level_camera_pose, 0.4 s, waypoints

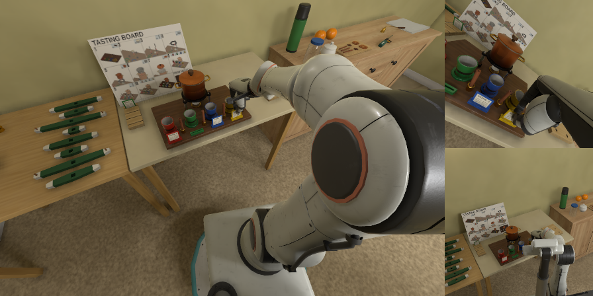R 66 534 588, 0 99 12, -36 -12 93, 0, tips 21 56 176, 23 75 178, 9 64 89, -14 61 80, -31 59 72. Base. Camera 614, 0 82 57, 100 0 0
R517634397500599512464488593000t500500500i500500500m500500500r500500500l500500500 B500500500

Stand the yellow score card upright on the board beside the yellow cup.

R517634397496599510465489593000t503514495i502487495m500499500l501500501
